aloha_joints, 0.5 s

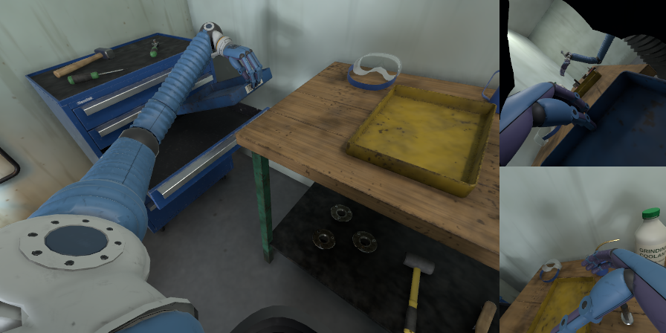R joints 70 40 -33 111 -110 66 -95, 767 -98 1123, 4 89 -45, 99 -9 -9, 116, tips 15 -27 139, 23 111 142, 6 111 142, -11 111 137. L joints 54 57 -14 70 126 -108 -74, 699 597 930, 2 -51 -86, 4 86 -51, 1, tips 14 -35 145, 23 -52 142, 6 -50 141, -10 -48 138. Torso joints 241. Head 41 37. Camera 123 60 1285, 50 52 -69, 65 -75 -10
[0.945, 0.994, -0.237, 1.229, 2.201, -1.889, -1.286, 0.01, 0.014, -0.035, 0.145, 0.023, -0.052, 0.142, 0.006, -0.050, 0.141, -0.010, -0.048, 0.138, 1.223, 0.701, -0.583, 1.933, -1.923, 1.154, -1.653, 1.00, 0.015, -0.027, 0.139, 0.023, 0.111, 0.142, 0.006, 0.111, 0.142, -0.011, 0.111, 0.137, 0.241, 0.722, 0.652]

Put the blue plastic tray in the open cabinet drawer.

[1.024, 1.029, -0.409, 1.151, 2.263, -1.971, -1.417, 0.00, 0.015, -0.059, 0.140, 0.019, -0.034, 0.133, 0.005, -0.043, 0.138, -0.010, -0.045, 0.136, 1.222, 0.701, -0.583, 1.933, -1.922, 1.153, -1.653, 1.00, 0.015, -0.027, 0.139, 0.023, 0.111, 0.142, 0.006, 0.111, 0.142, -0.011, 0.111, 0.137, 0.241, 0.722, 0.652]
